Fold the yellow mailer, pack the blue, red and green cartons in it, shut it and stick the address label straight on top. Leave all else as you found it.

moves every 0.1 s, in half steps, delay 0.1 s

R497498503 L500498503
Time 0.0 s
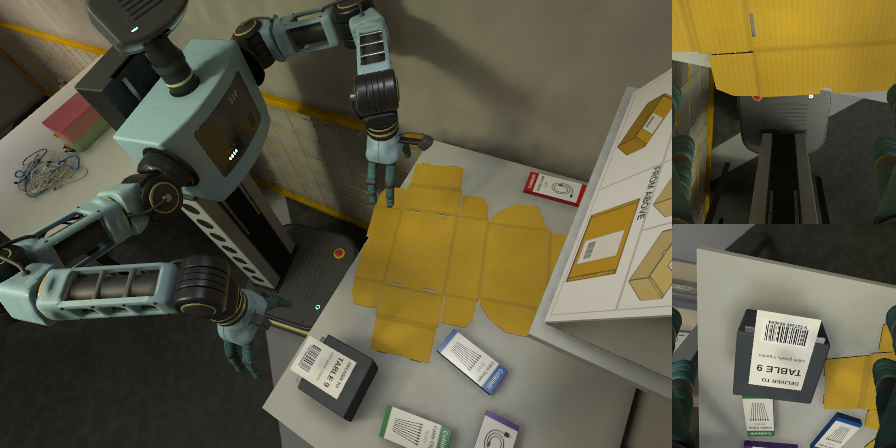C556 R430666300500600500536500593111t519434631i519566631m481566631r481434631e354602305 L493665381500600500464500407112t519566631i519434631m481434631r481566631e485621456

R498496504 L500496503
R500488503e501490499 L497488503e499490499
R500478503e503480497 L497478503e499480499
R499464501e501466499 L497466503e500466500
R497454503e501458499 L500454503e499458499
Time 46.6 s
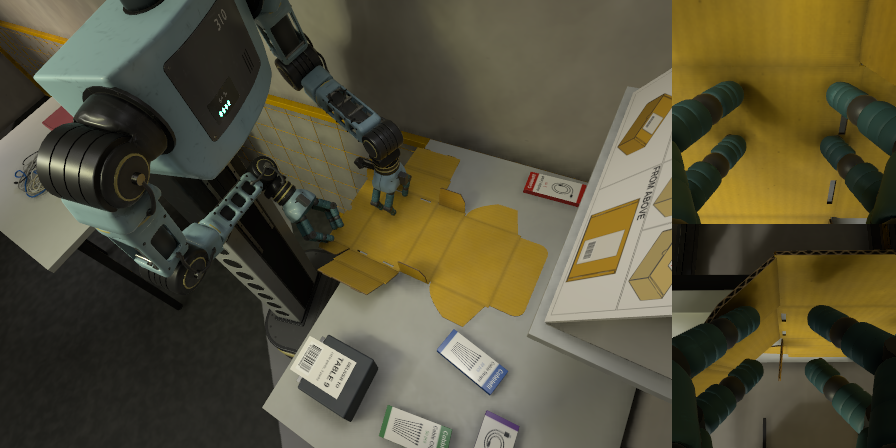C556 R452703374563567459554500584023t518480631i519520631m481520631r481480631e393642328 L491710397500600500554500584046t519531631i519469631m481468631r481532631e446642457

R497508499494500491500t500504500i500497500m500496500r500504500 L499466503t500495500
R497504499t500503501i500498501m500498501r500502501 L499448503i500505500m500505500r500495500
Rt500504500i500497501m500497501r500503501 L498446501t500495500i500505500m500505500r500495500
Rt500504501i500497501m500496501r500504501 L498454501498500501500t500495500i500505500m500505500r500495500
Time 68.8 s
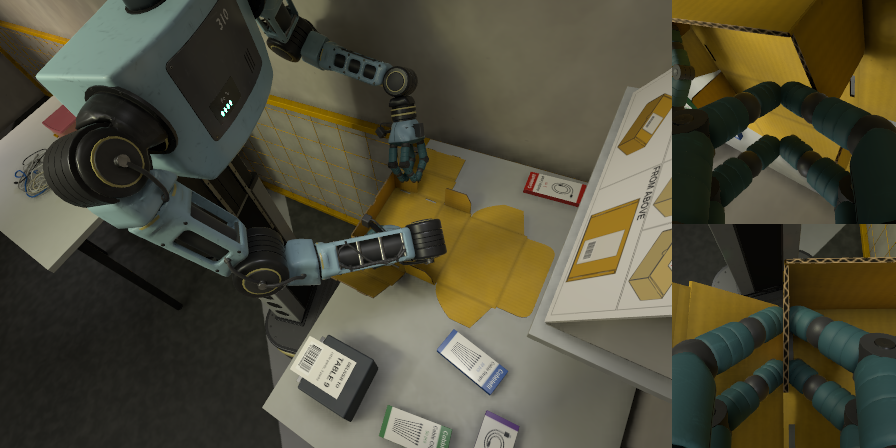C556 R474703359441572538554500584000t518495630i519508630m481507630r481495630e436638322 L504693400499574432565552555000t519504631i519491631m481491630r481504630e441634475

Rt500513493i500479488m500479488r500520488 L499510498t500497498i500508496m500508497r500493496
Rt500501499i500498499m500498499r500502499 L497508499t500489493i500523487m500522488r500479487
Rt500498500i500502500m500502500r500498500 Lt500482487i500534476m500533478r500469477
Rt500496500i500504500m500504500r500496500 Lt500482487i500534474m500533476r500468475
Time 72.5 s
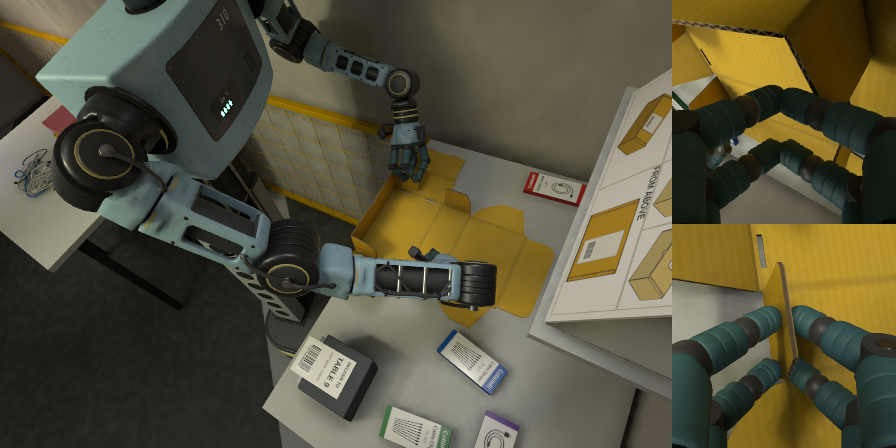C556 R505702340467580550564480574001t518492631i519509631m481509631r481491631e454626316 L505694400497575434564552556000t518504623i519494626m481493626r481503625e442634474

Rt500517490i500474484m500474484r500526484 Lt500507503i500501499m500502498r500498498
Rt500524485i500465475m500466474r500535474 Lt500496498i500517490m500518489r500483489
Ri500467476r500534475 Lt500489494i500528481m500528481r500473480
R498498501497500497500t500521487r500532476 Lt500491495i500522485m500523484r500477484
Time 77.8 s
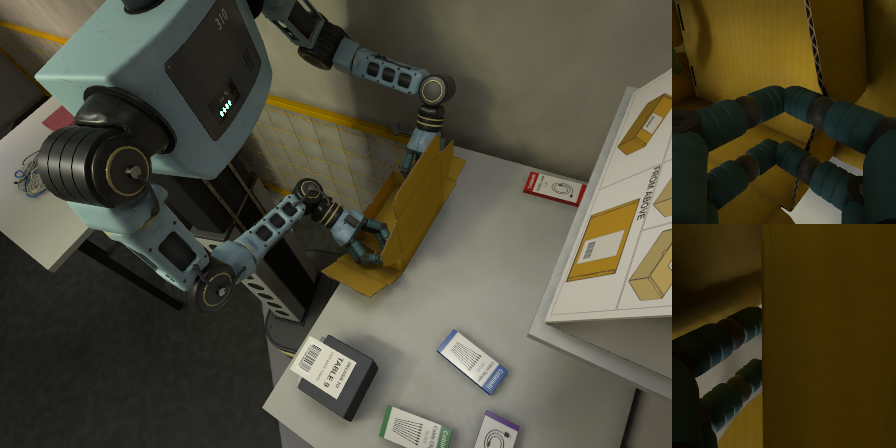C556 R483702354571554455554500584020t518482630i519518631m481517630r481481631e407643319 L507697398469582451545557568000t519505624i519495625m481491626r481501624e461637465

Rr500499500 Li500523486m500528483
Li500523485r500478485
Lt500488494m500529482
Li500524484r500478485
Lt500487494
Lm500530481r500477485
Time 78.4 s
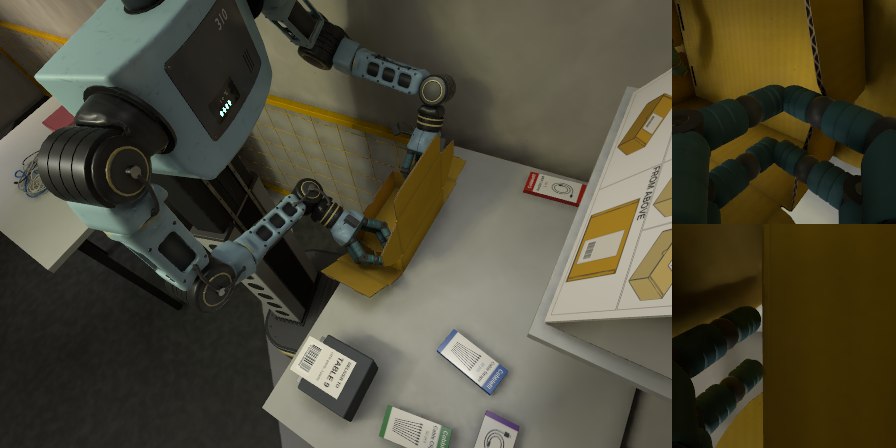C556 R483702354571554455554500584025t518479631i519521631m481521631r481479631e407643319 L507697398469582451545557568000t519505625i519495626m481491628r481500624e461637465

R500490496503500503500
R498466494518496512500 Lt500487493i500525483m500531480
R489438487535492523500t500497500i500502500m500502500r500498500 Lm500532479
R477420479549488532500e461472401 Lt500486493i500526483r500478485
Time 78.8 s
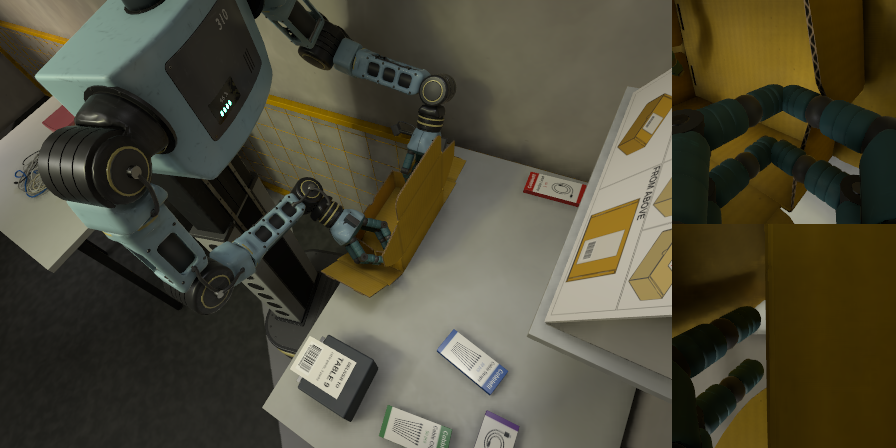C556 R483700354570558457553498585025t518479631i519521631m481521631r481479631e406643317 L507697398469582451545558568000t519504626i519495627m481490629r481498625e461637465

R460418464558486537500 Lm500533478
R445426448562484538500m500501500
R434436436563484540500 Lm500534477
R427442430563484540500 Li500527482
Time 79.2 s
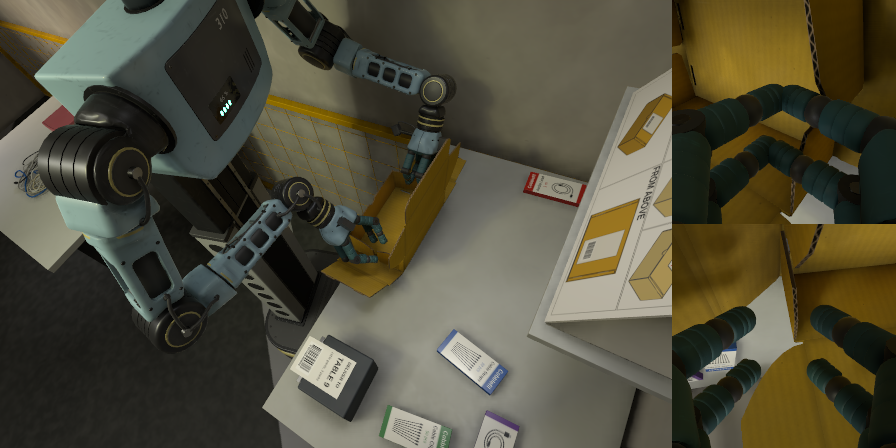C556 R477688350557581485549481585030t518477631i519523631m481522631r481477631e398637298 L507697398469582451545558568000t519504626i519494627m481489630r481497624e461636465

R425450429560484539500t500502499i500495498m500496499r500504499 Lt500486492
R423464425559484535500t500511497i500482494m500483495r500517495 Lr500479485
R428490421551488525500t500504499i500492498m500493498r500507498 Li500527481
R432526415536494509500t500512496i500481493m500482493r500518493
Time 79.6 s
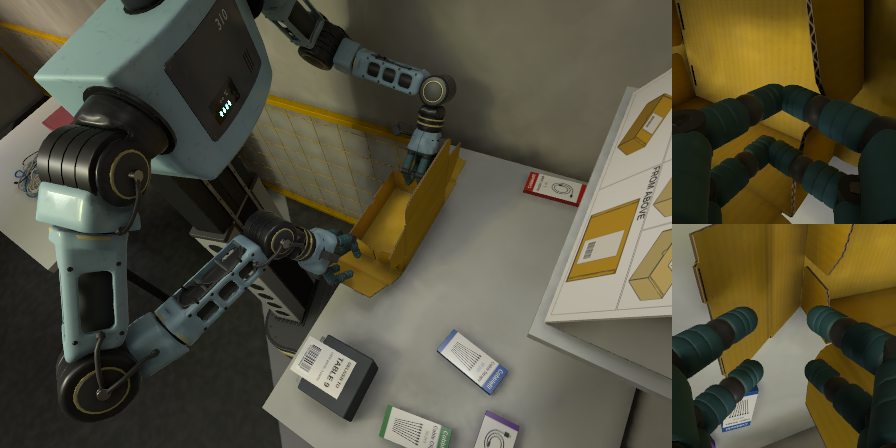C556 R464679339537590522547461579021t518480630i519518630m481518630r481481630e392614273 L507697398469582451545558568000t519504626i519495628m481489630r481497624e461636465

R446558422525500497500t500496502i500509503m500508503r500492503
R460576443516500492500
R479566468510500494500
R490540487
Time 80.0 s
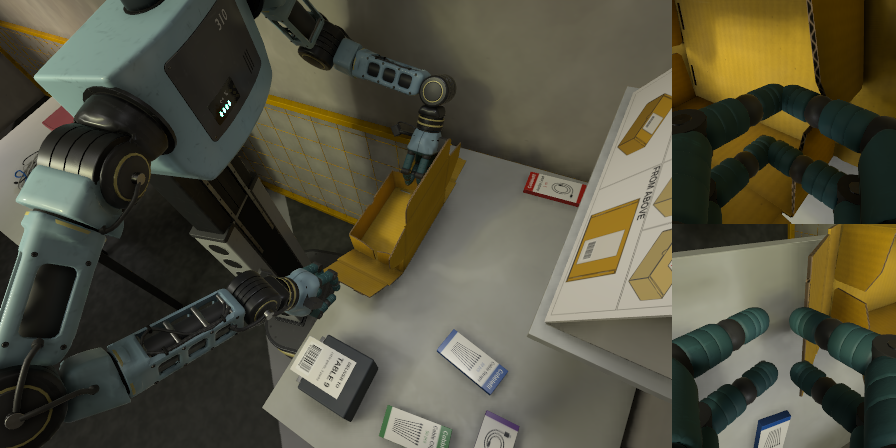C556 R454686326534585540546448572016t518482630i519514629m481515629r481485630e390594263 L507697398469582451545557569000t519504626i519495628m481489630r481497624e461636465

hold
hold
hold
hold
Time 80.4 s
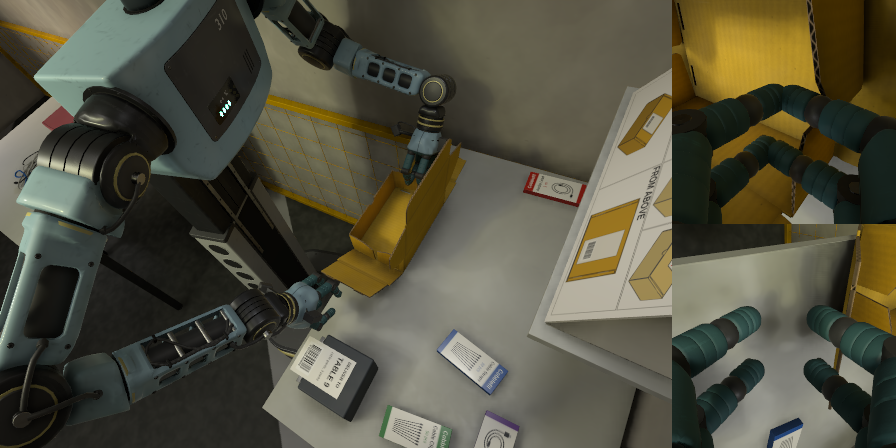C556 R453691324535584542545446571025t518480631i519521631m481520631r481479631e389595264 L507697398469582452545557569000t519504626i519495628m481489630r481497624e461636465

hold
R500498504
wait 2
R501500502
R501500502
hold
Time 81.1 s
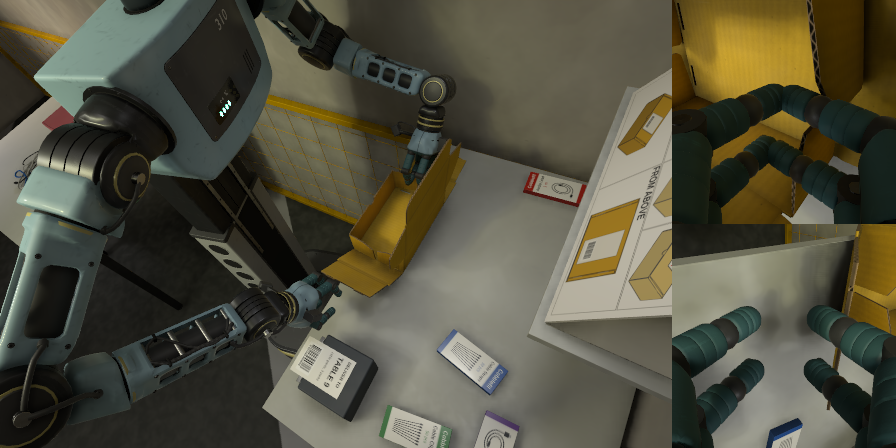C556 R453691325535584542545446571025t518480631i519521631m481520631r481479631e389595264 L507697398469582452545557569000t519504626i519495628m481489630r481497624e461636465

hold
R497518508500502500500
R493534514501504497500
R497542519
R501536519
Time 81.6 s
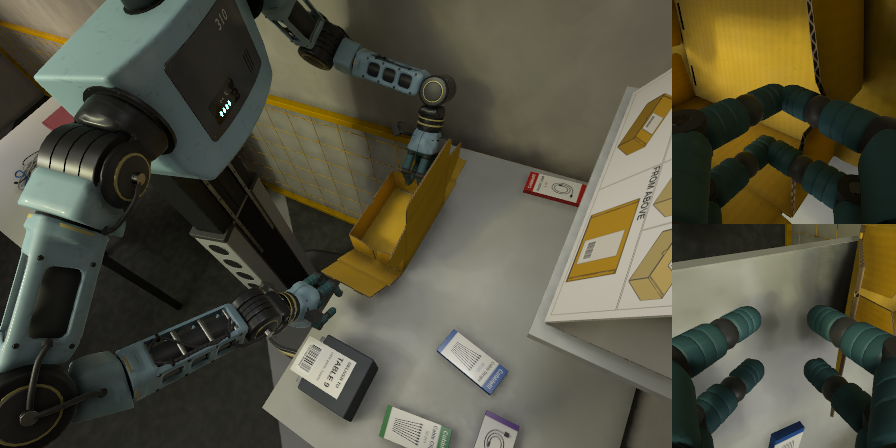C556 R453694326535584542546446570025t518480631i519521631m481520631r481479631e389598265 L507697398469582452545557569000t519504626i519495628m481489630r481497624e461636465

R508520516
R509504518
R513480523
R519458531t500497500i500502500m500503500r500498500
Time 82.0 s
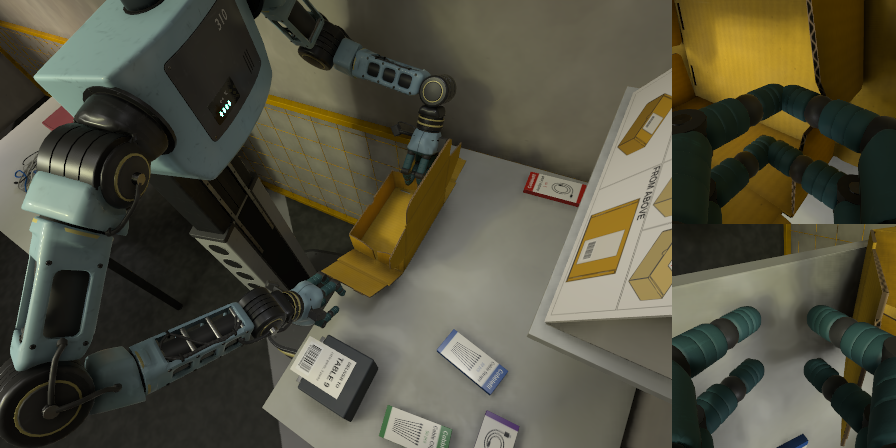C556 R453698328536583542546445570025t518480631i519521631m481520631r481479631e388604268 L507697398469582452545557569000t519504626i519495628m481489630r481497624e461636465

R529444540i500503500
R539440549t500494500i500506500m500506500r500494500
R549446558t500496500
R557458563t500495500i500506500m500505500r500494500
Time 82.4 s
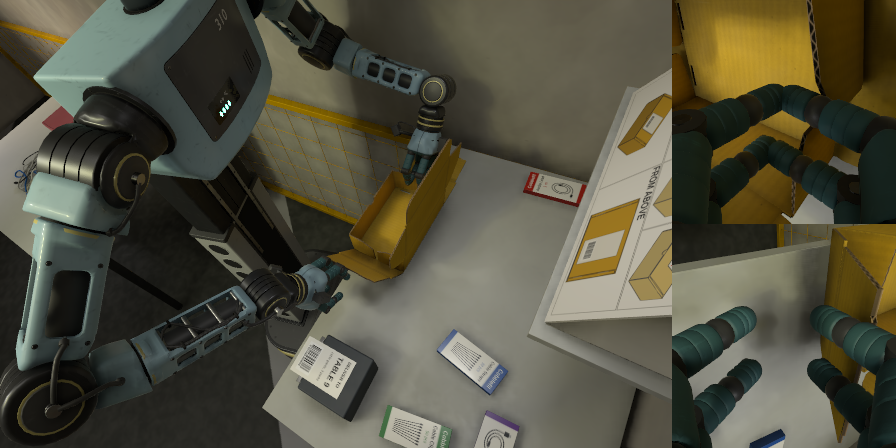C556 R458690335536583542546445570030t518476631i519523631m481523631r481477631e389605268 L507697398469582452545557569000t519504626i519495628m481489630r481497624e461636465

R560474571500500500500t500495500i500506500m500505500r500495500
R558490576t500495500i500508500m500506500r500495500
R549502569495500504500i500507500m500504500r500496500
R538508558491500506500i500506500
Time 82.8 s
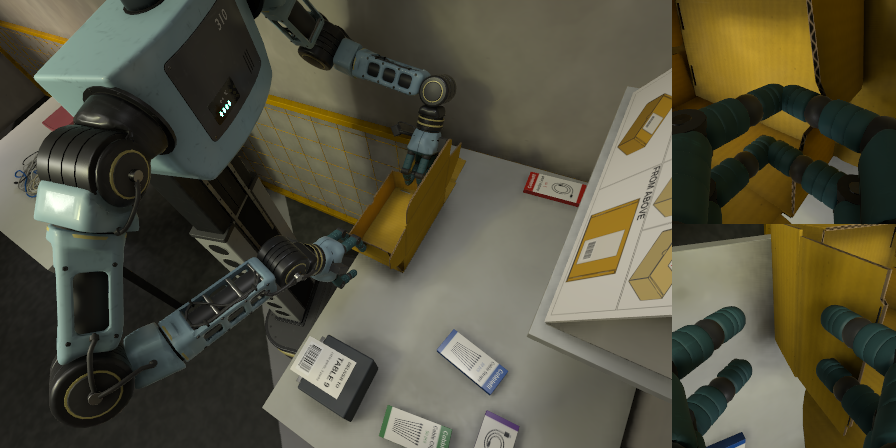C556 R468685346536584542546445570043t518470631i519530631m481529631r481471631e393618275 L507697398469582452545557569000t519504626i519495628m481489630r481497624e461636465

R532514550491500506500
R529524547
R527534545
R522542541498500501500
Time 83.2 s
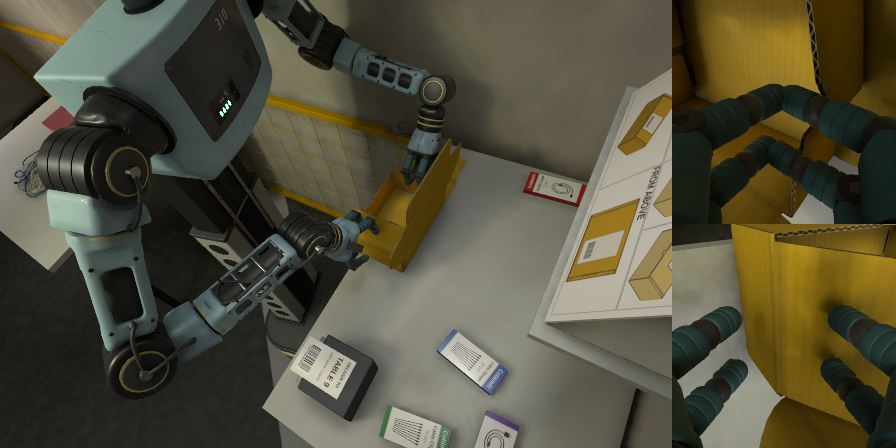C556 R474687355533586538548450572048t518468631i519533631m481531631r481468631e399628284 L507697398469582452545557569000t519504626i519495628m481489630r481497624e461636465

R516540530490502502500
R511536522480504504500t500501500i500501501m500499500r500501500
R505532513473506502500i500499501
R501532508470508501500t500502500i500496501m500498500r500503500
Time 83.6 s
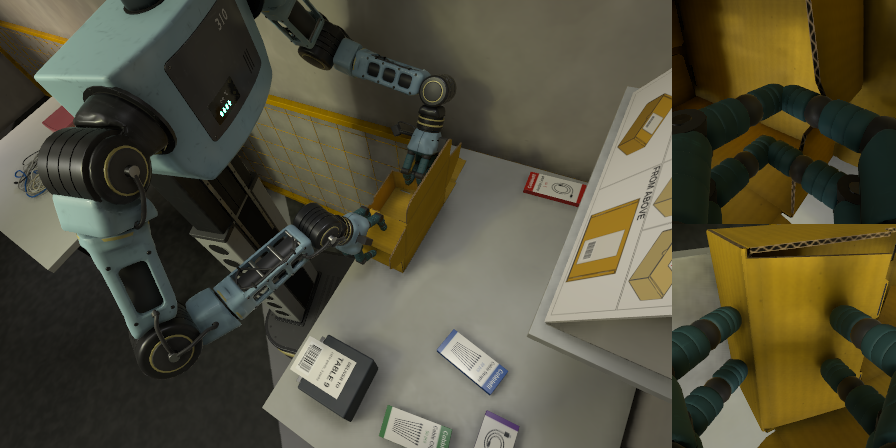C556 R478694361533588534549454574049t518469631i519534631m481531631r481468631e403634292 L507697398469582452545557569000t519504626i519495628m481489630r481497624e461636465

R498534505470508501500t500506499i500491499m500491498r500509498
R497534503472508500500r500509498
R496534501474506500500t500507499i500492498m500491498r500508498
R496532501476504499500
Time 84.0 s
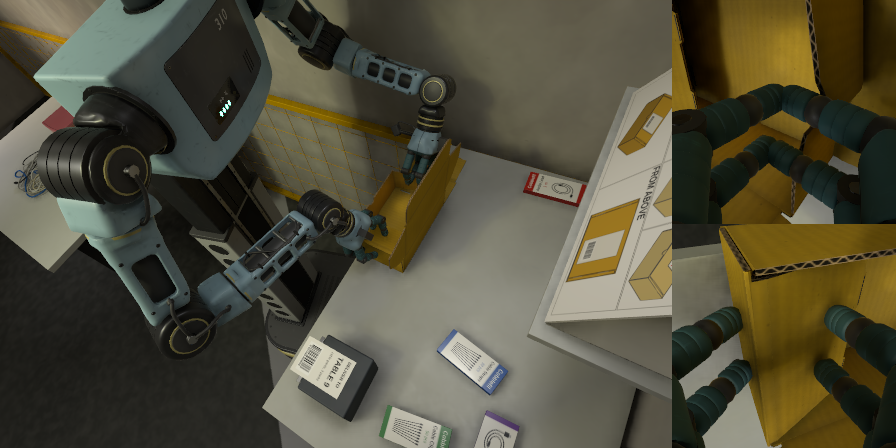C556 R478700361533593517552467579042t518471630i519530631m481525630r481473630e406638300 L507697398469582452545557569000t518504626i519495628m481489630r481497624e461636465

R496532501478502500500m500497500r500504500
R498526501482502498500i500497500
R497518497t500503500i500497500m500497500r500504500
R493512494t500508499i500493499m500492498r500509498
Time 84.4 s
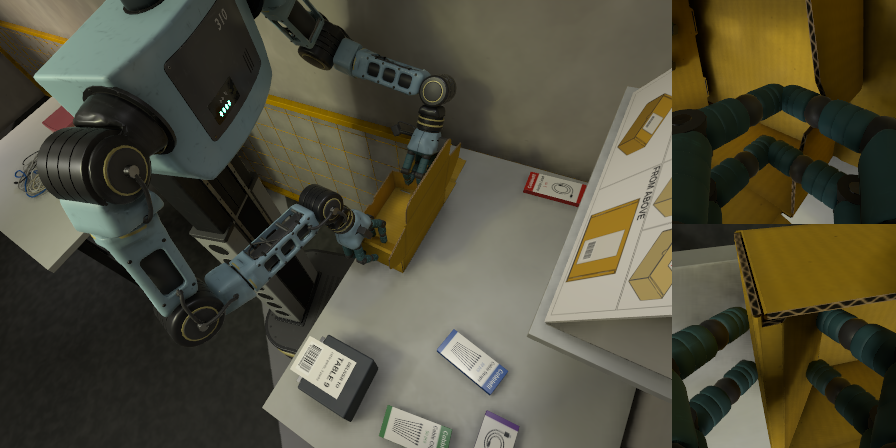C556 R477704361534594504554478581034t518474630i519525630m481521629r481476630e407640305 L507697398469582452545557569000t518504626i519495628m481489630r481497624e461636465

R493506492t500508499i500491499m500491498r500510498
R492504490t500509498i500490498m500489497r500511498
R493500492t500509498i500489498m500487496r500511498
R493496492t500509498i500490497m500486495r500511497
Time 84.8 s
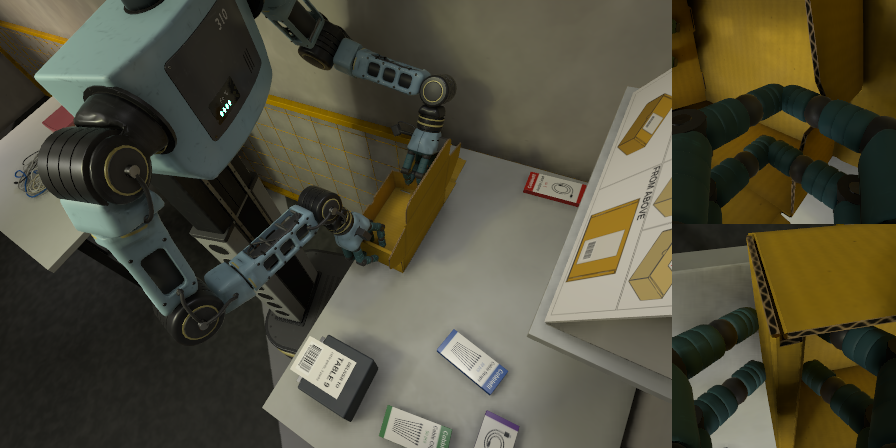C556 R477706360534594502554479582022t518480629i519519629m481517629r481482629e406640305 L507697398469582452545557569000t518504626i519495628m481489630r481497624e461636465

Rt500508498i500489497m500485495r500511497
R496496495t500508498i500488496m500483494r500512496
Rt500508497i500486495m500482492r500512495
Rt500509497i500486495m500480492r500513495
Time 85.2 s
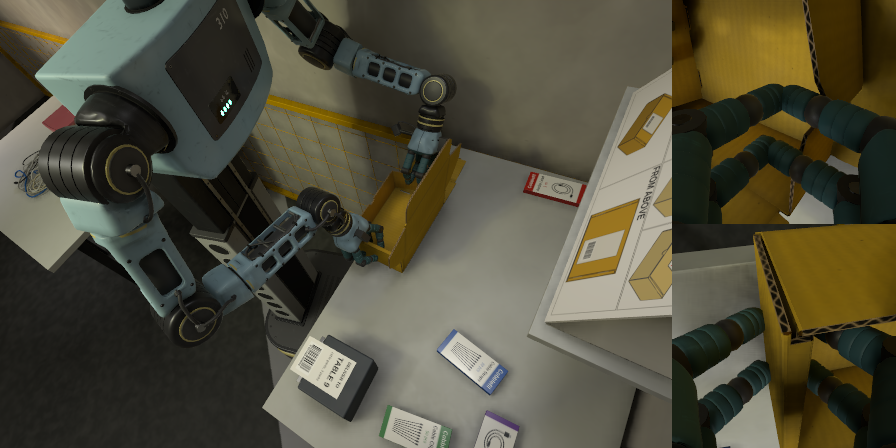C556 R476705359534594502554479582018t518483629i519518629m481516629r481485629e406640304 L507697398469582451545558569000t519504626i519495628m481489630r481496624e461636465

Rt500510496i500485494m500480490r500515494
R497498499t500511496i500484494m500479490r500516494
Ri500484493m500478489r500517492
Rt500512495i500484493m500478489r500518492
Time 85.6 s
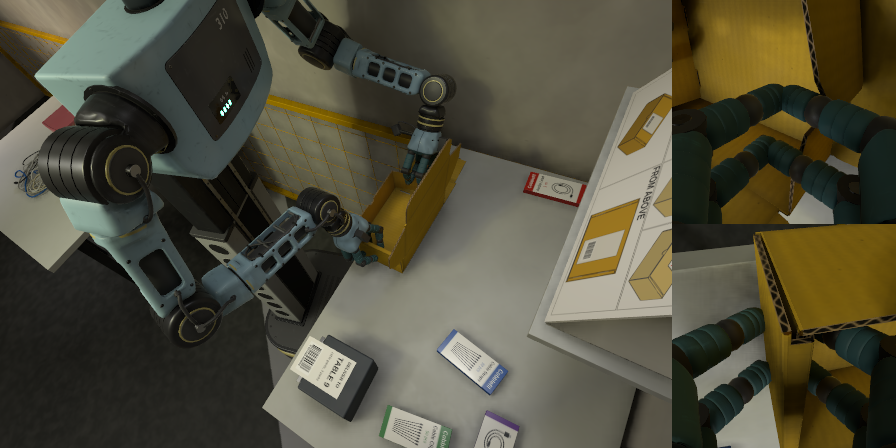C556 R476705359534594502554479582015t518484629i519516629m481515629r481486629e405640303 L507697398469582451545557569000t519504626i519495628m481489630r481496624e461636465

Rt500512495i500484493m500477488r500519491
Rt500513494
Ri500486494m500478488r500520490
Rt500512495i500490496
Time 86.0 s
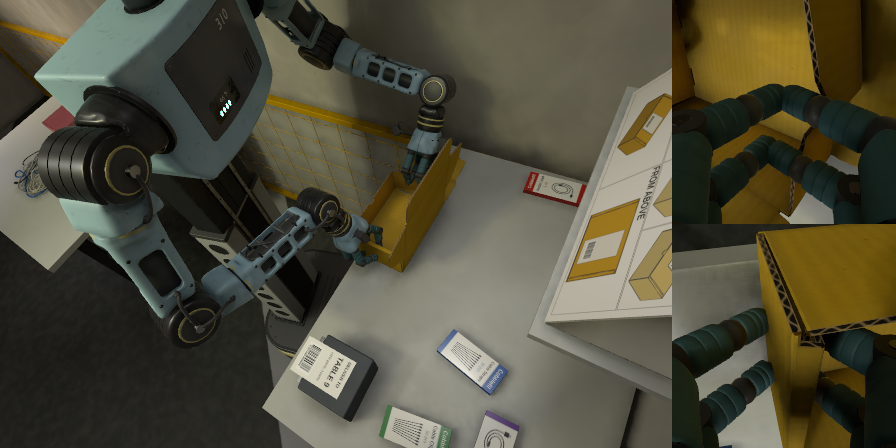C556 R476705359534594502554479582005t518487628i519508627m481510627r481489628e405639303 L507697398469582451545557569000t519504626i519495628m481489630r481496624e461636465

Rt500512495i500489495m500479488r500520490
Rt500513494i500488494m500478487r500521489 L496500501t500487493i500526482m500533478r500481486
R500502500t500514494i500487493m500476486r500522488 L496488500t500495498i500514492m500522488r500493496
R500504500t500514493i500486492m500475484r500523487 L495470498t500510503i500495501m500501498r500513504
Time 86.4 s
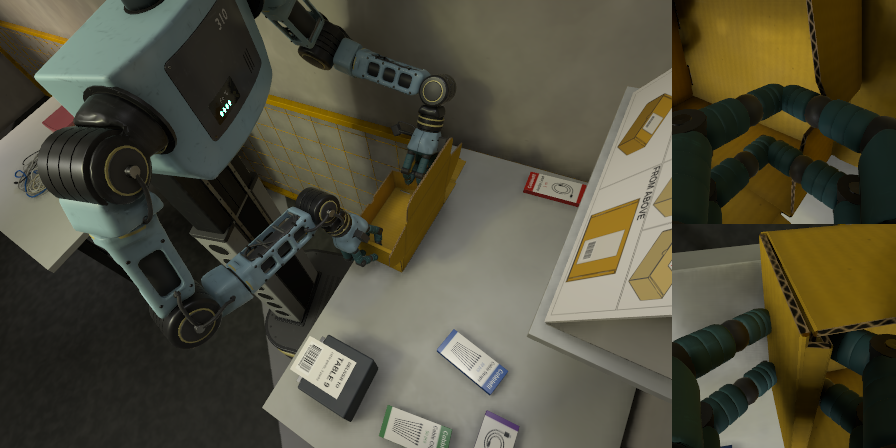C556 R476705359534594502554479582004t518487628i519508627m481510627r481489628e405640303 L507697398469582452545557569000t518505626i519495628m481489630r481497624e461636465

R500506500t500515493i500485492 L497446499t500518505i500483504m500489501r500525507
Ri500483491m500474483r500525486 L494434491504500499500t500516504i500483503m500488501r500524506
R497504499t500515492i500482490m500473481r500525484 L485448463513500490500
R497502499t500516492i500481489m500472481r500526484 L473468427522500480500e502514467
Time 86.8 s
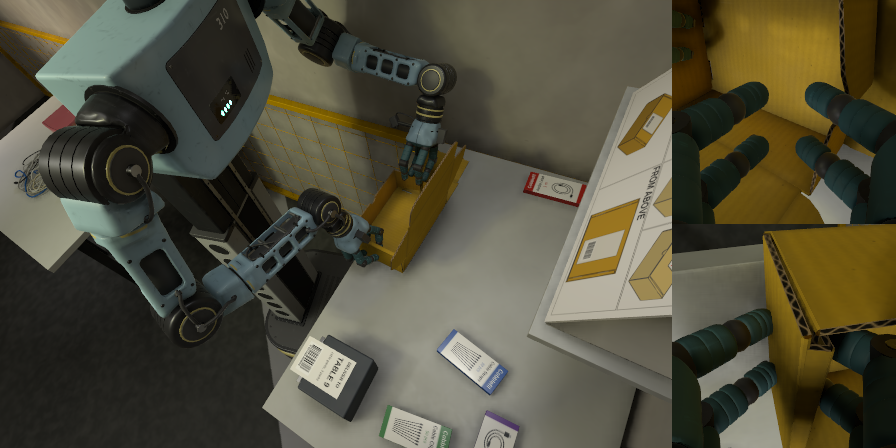C556 R476706359534594502554479582004t518488627i519509627m481510627r481490628e405640304 L507688397470583452545556569024t518521631i519481631m481481631r481518631e461636467

Ri500480489m500471480r500527483 L465484400528500474500r500503500
Rt500517491i500479488m500470479r500528482 L460488389532500472500
Rt500518491i500478487m500469478r500529481 L458490388534502472500
Rt500519490i500478486m500469477r500530480 L454494389530502473500
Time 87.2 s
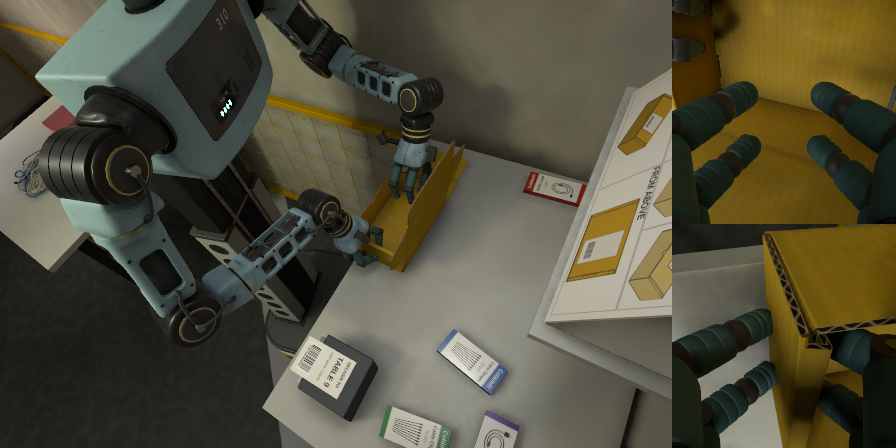C556 R476706359534594502554479582003t518488627i519508627m481509627r481490628e405640304 L501686381483593468552536577029t518523631i519478631m481477631r481523631e462638459

Rt500519489i500477485m500468475r500531479 L449500393521500481500
Rt500520489i500476484m500467474r500531478 L447508405509500490500
L453520424
L462526448
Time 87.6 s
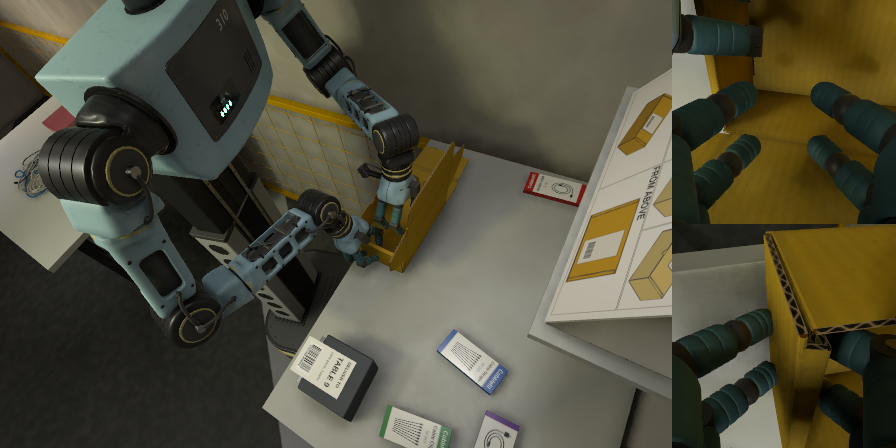C556 R476706358534594502554479582003t518489627i519508627m481509627r481490628e405640304 L493686363492598480555521581029t518523631i519477631m481477631r481523631e464641444

L478520472
L490510491
hold
hold
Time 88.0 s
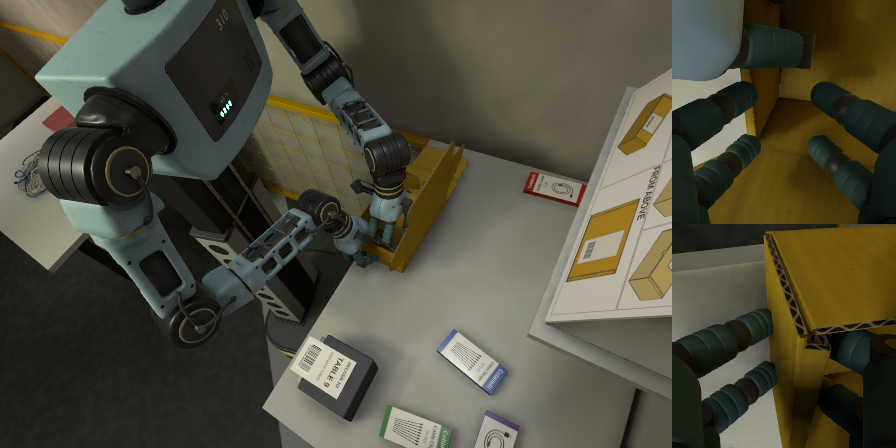C556 R476706358534594502554479582003t518489627i519508627m481509627r481490628e405640304 L490689358492598480555521581029t518523631i519477631m481477631r481523631e463641439

hold
hold
Ri500476485
hold
L499500503
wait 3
Rt500517490i500479488m500469477r500529480 L497510497502504499500
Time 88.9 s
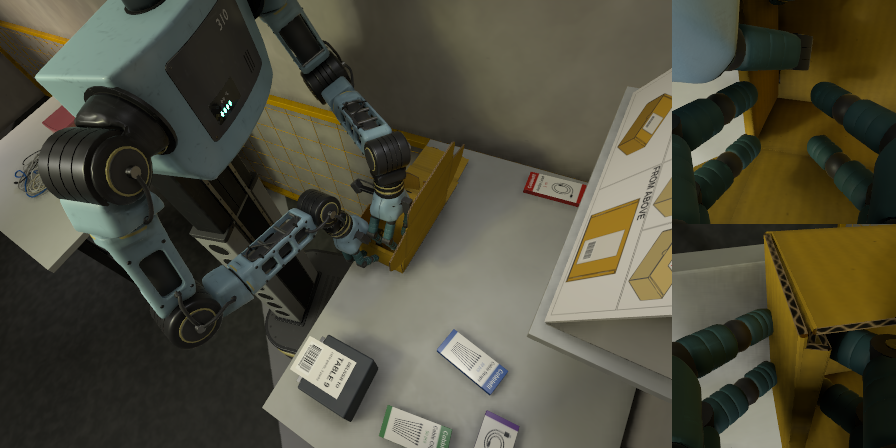C556 R476706358534594502554479582003t518489627i519508627m481509627r481490628e405640304 L490690358492598479555521580029t518523631i519477631m481477631r481523631e463641439

Rt500515492i500484491m500473481r500525484 L494520496502508499500
Rt500512494i500487494m500475484r500522487 L494526496502508499500
Rt500511495i500489495m500477486r500520489 L496526500e492502497
Rt500510496i500491496m500479487r500519490 L498524501499502498500
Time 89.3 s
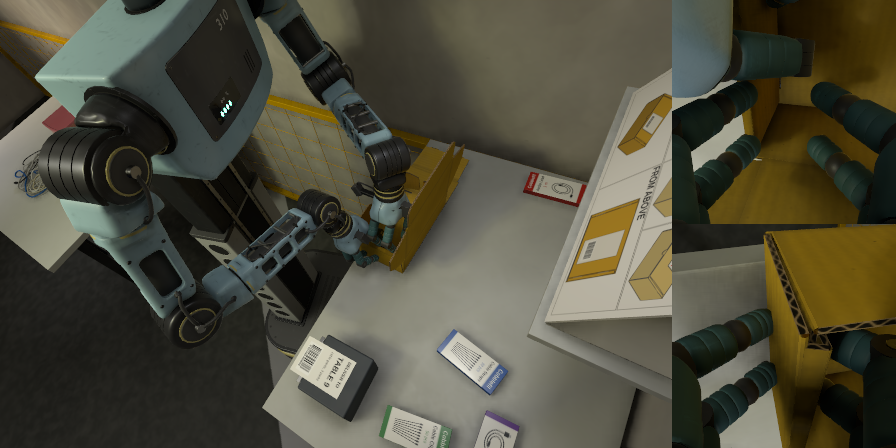C556 R476706359534594502554479582004t518489627i519509627m481509627r481490628e405640304 L489692358492598481558520579029t518523631i519477631m481477631r481523631e463641438

Rt500509496i500491496r500517491 L499526503
Ri500492497m500480488r500516492 L500530504i500499502
Rt500508497m500479487 L500534504
Ri500493497r500515493 L500538506i500500504
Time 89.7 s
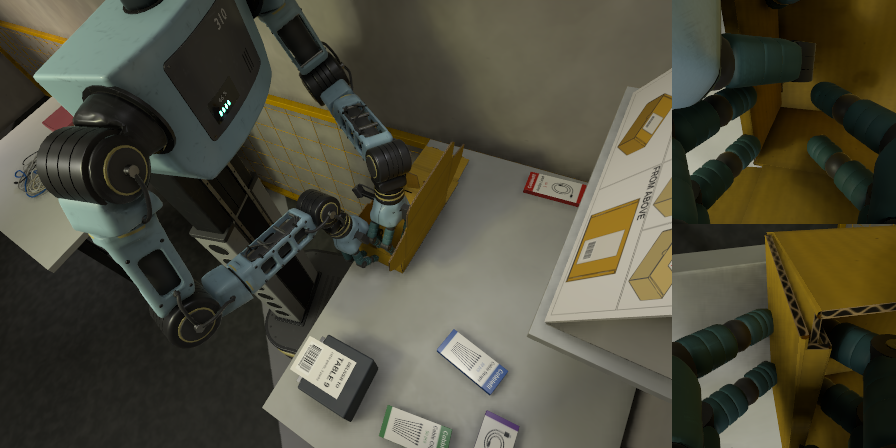C556 R476706358534594502554479582004t518489627i519509628m481510627r481490628e406640303 L489694357491597479559522578030t518523631i519477629m481477631r481523631e462641438

Rm500480488 L500538506i500500504
L500538506
Rt500507497 Li500502504
Li500503505m500503500
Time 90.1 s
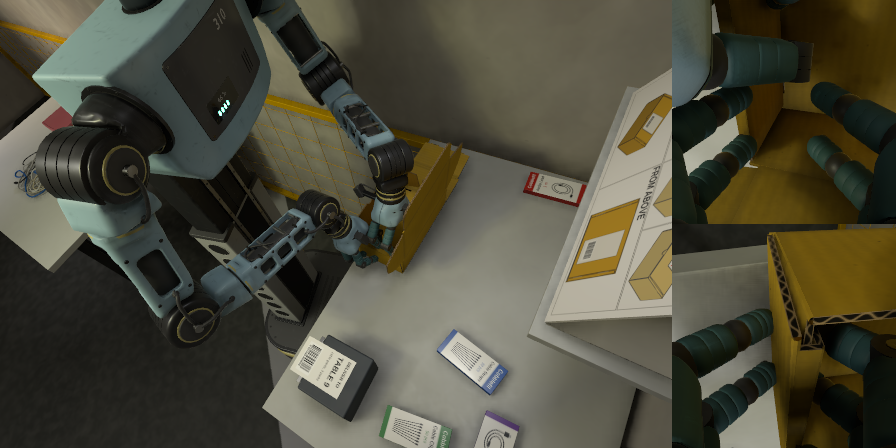C556 R476706358534594502554479582005t518489628i519510628m481510627r481489628e406640303 L489694357489597478559525577032t518523631i519474629m481475631r481523631e463641438

Rt500505498i500495498m500485492r500512495 Li500504505m500504500
R502498506500500500500t500502499i500498499m500495497r500504498 Li500506505m500506500
Rt500499500i500501500m500502501r500500499 Li500510503
R506498509t500498500i500504501m500506502r500500499 Li500518501m500503499
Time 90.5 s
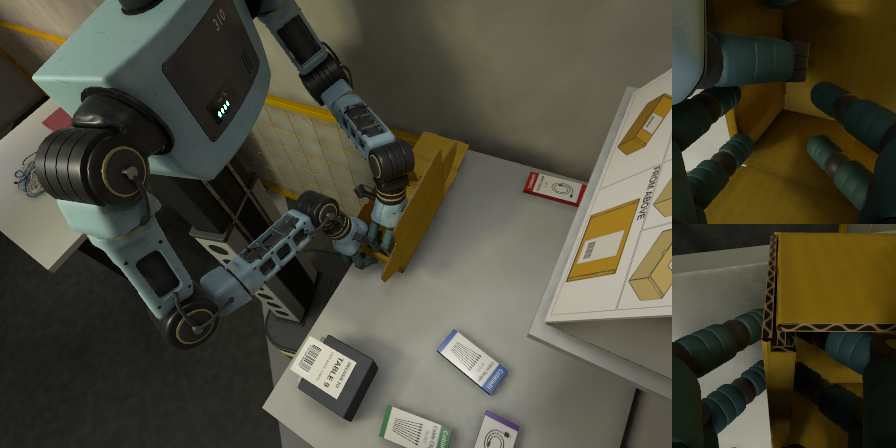C556 R475706358534594501554479582005t518487628i519509627m481507626r481486629e405640303 L489695357488597477558525577043t518523631i519464633m481475632r481523631e463641438

Rt500496500i500505500m500508502r500499499 Li500527499
Rt500489502i500511501m500513502r500491501 Li500528496m500499500
Ri500512501m500515502r500488501 Li500528494
Rt500492502i500510501m500515502r500490502 Li500526493
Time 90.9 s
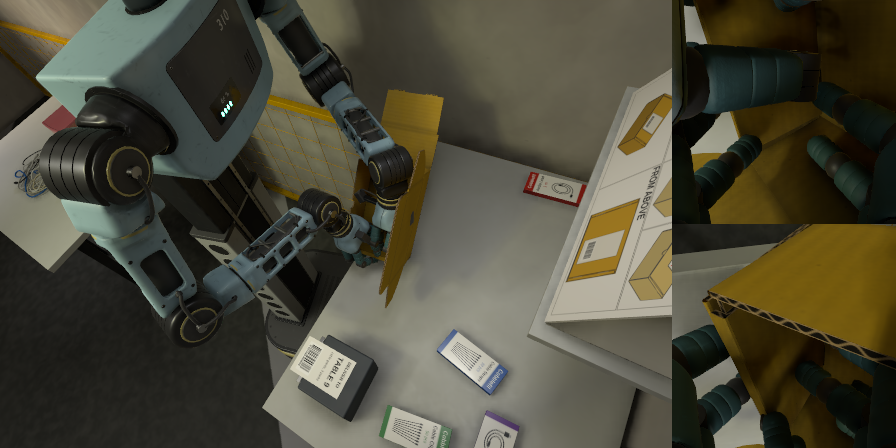C556 R476706359534594502554479582021t518483629i519520630m481517629r481483629e406640304 L489698357491597479558522578039t518523631i519468636m481478631r481523631e462642438

Ri500506501m500512502r500495501 Li500521492
Rt500498501i500501501r500498501
Ri500497500 Li500512494
Ri500494500m500499500 Li500508495
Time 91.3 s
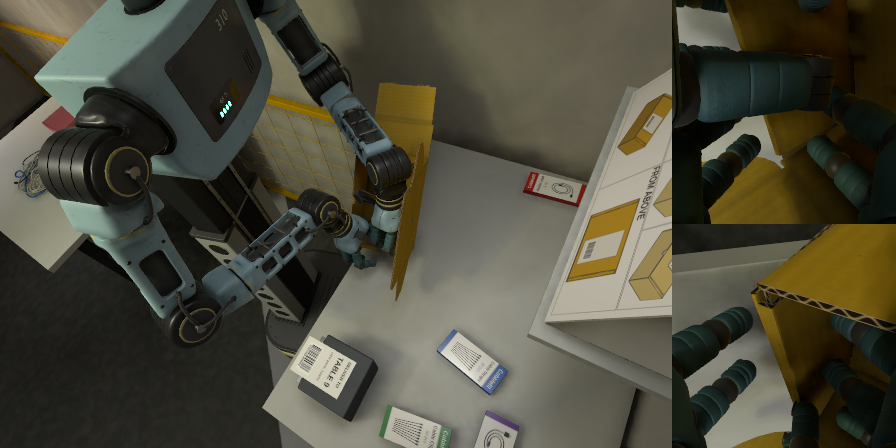C556 R476706359534594502554479582044t518475631i519535631m481534631r481474631e406640304 L489698357492598480558521578023t518523631i519484631m481477631r481523631e462641438

Ri500492499m500497500 L500500504i500506496
Ri500490499m500495500 L500488504i500504497
Ri500489499m500494500 L500474504i500503498
Ri500492500m500494500 L499462503i500492502
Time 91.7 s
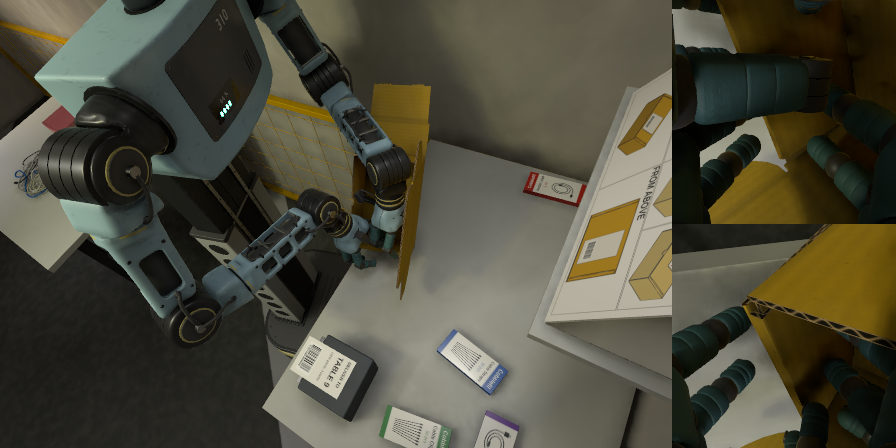C556 R476706359534594502554479582040t518474631i519531631m481533631r481473631e405640304 L489698358492598480559520578019t518523631i519488628m481477631r481523631e462641438

Ri500498500 L499456503i500489504
Ri500501500m500495499 L504452509
L510452515i500494502
Rm500496499 L508466516
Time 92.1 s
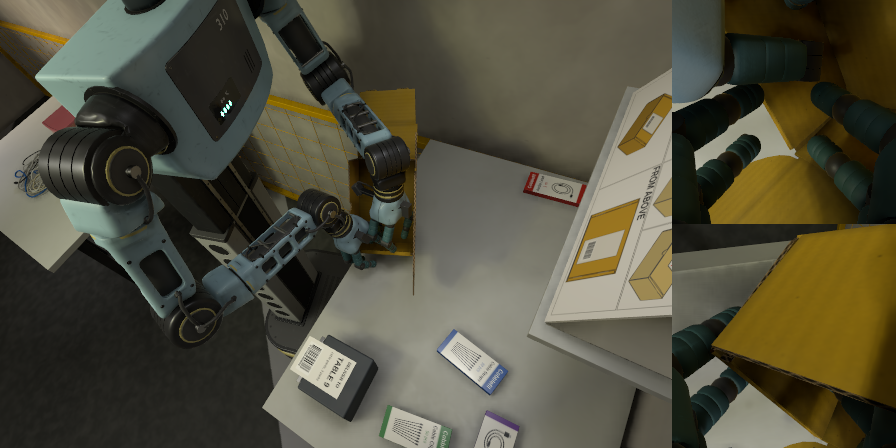C556 R476706359534594502554479582035t518474631i519525631m481528631r481473631e405640304 L490691358492598480559520578027t518523631i519480630m481477631r481523631e463641439

Rm500498500
Rm500499500
hold
L500500500
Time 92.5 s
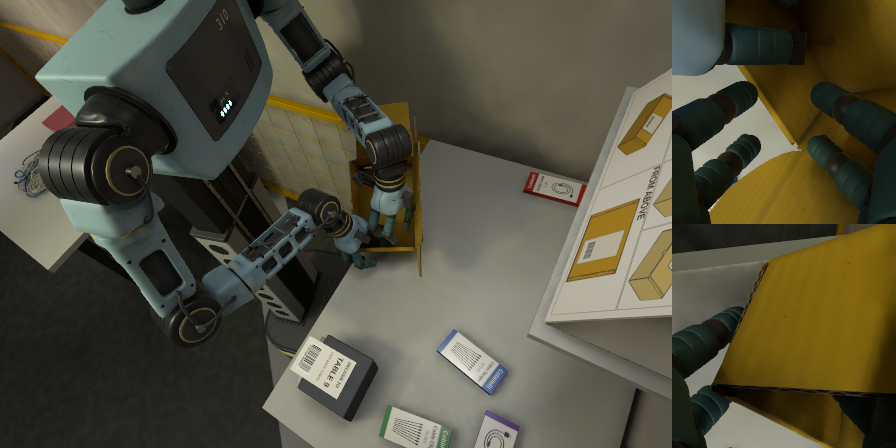C556 R476706359534594502554479582036t518474631i519526631m481526631r481473631e405640304 L491687360492598480559520578029t518523631i519477631m481477631r481523631e464641440

Rm500500501
hold
L500498504500498500500t500499500m500501500
Rm500500499 L500494522500486500500t500493498i500510497m500511497r500490497
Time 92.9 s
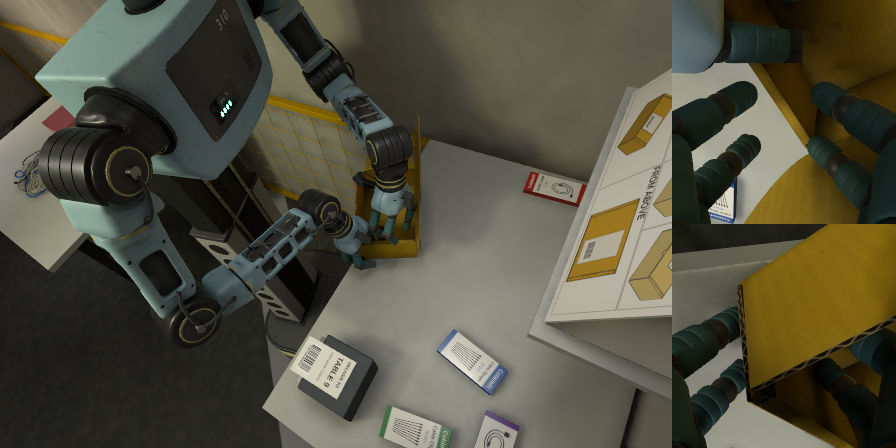C556 R476706359534594502554479582036t518474631i519526631m481526632r481473631e405640304 L491687360492598480559520578029t518523631i519477631m481477631r481523631e464641440

Rm500500499 L502488542500470500500t500489496i500517495m500517494r500483495
L502484559500458500500t500495498i500509497m500509497r500491497
R499500503500498500500t500501500i500499500m500499500r500501500 L499482569498456501500t500508501i500492501m500492501r500508501
R505500502500482500500t500506498i500491498m500491498r500509498 L496486577496462501500t500517502i500480503m500479503r500520503
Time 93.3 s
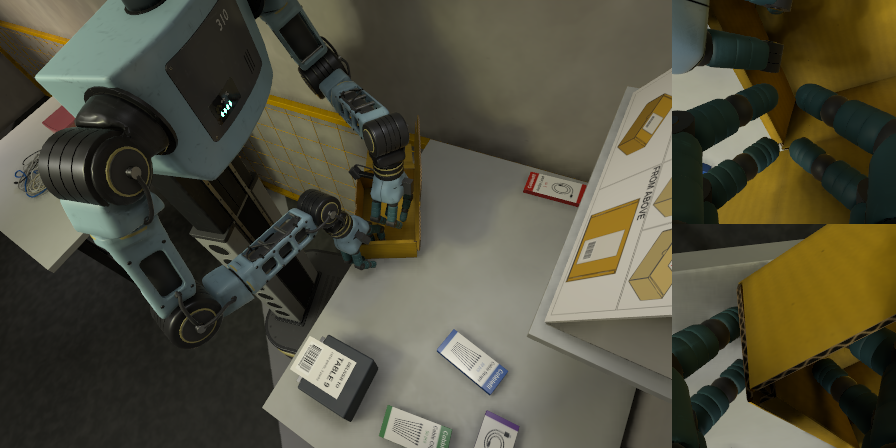C556 R476706359534594502554479582036t518474631i519526631m481526631r481473631e405640304 L492685367496598479544521587010t518515629i519489628m481489628r481512628e461641445

R512502504500464500500t500514496i500480494m500480494r500520494 L494490584494472502500t500515502i500481503m500480503r500519503e450494576
R517502504499452498500t500520493i500471488m500471488r500529488 L491496587492478501500t500509501
R517504506500448500500t500512496i500484494m500481493r500516494 L490500588490480502500
R517502504500446500500t500506499i500495499m500492498r500505499 L490504588490482502500
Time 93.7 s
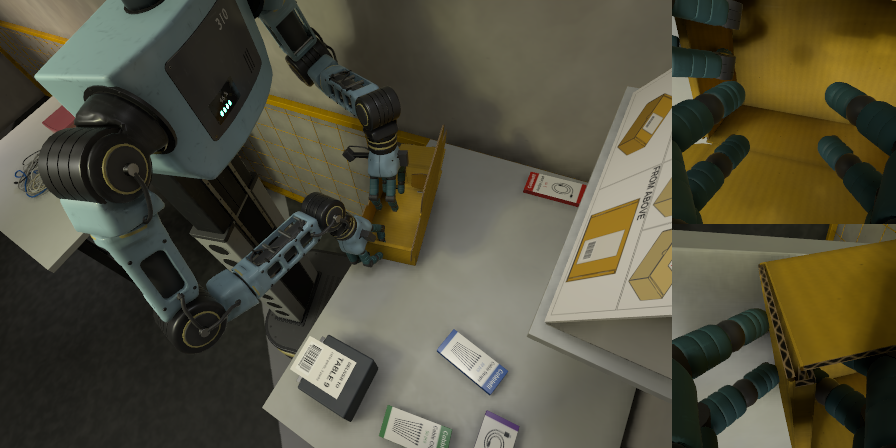C556 R478707359533594508536479591005t518488627i519509626m481511627r481490626e408639301 L491683381499597474528525593046t518531631i519470631m481469631r481531631e453641458

R517502504500448500500i500493498m500493498r500508498 L490504588490482502500m500499500
R512502504500464500500t500513495i500479489m500480491r500522489 L490506588490482502500
R505502502500480500500t500520489i500468478m500469480r500532479 L490506588490482502500
Rm500468479 L491508585492482501500e447450573
